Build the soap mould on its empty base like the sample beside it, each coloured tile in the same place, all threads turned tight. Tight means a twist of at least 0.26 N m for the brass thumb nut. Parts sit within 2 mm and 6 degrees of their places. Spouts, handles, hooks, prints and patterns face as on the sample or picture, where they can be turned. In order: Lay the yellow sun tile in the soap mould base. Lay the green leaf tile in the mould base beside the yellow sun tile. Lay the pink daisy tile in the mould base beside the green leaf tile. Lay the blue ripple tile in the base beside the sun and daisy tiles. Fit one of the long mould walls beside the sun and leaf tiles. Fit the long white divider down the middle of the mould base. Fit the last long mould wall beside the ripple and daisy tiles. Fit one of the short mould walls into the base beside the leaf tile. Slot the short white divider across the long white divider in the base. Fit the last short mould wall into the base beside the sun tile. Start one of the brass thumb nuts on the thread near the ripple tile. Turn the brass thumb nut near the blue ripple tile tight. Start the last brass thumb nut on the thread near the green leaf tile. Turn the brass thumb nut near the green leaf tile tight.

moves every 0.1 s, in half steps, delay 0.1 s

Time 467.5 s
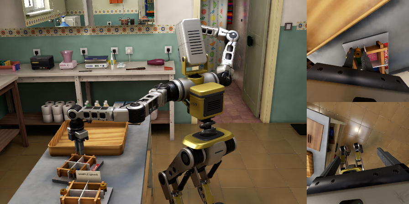C521 R554624765500600500586500551110e623587749 L402697587500600500571500429023e474642579

hold
L501502499500502500510
hold
hold
hold
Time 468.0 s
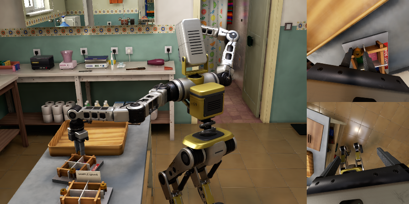C521 R554624765500600500586500552110e623587749 L402697586500600500570500429033e474642579

L499488501
L500468500
L503444506500500500540
L509424514500500500540e500482500
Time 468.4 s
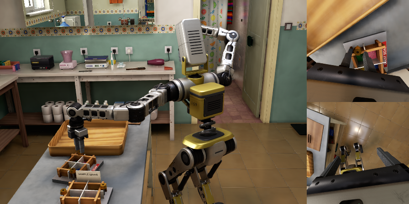C521 R554624765500600500586500551110e623587749 L402693587500600500570500429034e474641579

L522426532500500500540e506486497
L538448556500500500537e521476492
L543470563e524470492
L537482551
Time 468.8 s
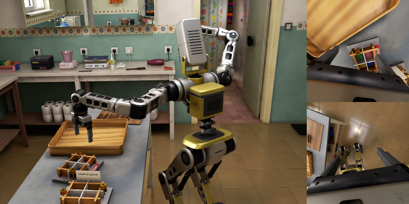C521 R554624765500600500586500551110e623588749 L409679597500600500570500428110e478635577

L522490532
hold
hold
hold
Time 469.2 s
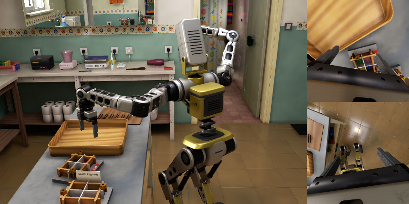C521 R554624765500600500586500552110e623587749 L412677601500600500570500428110e479634577

hold
hold
hold
hold
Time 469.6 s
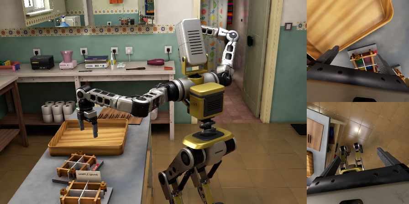C521 R554624765500600500586500552110e623587749 L412677601500600500570500428110e479634577

hold
hold
hold
hold
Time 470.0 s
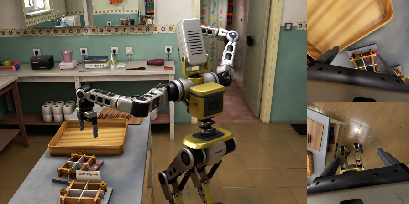C521 R554624765500600500586500551110e623587749 L412677601500600500570500428110e479634577

done
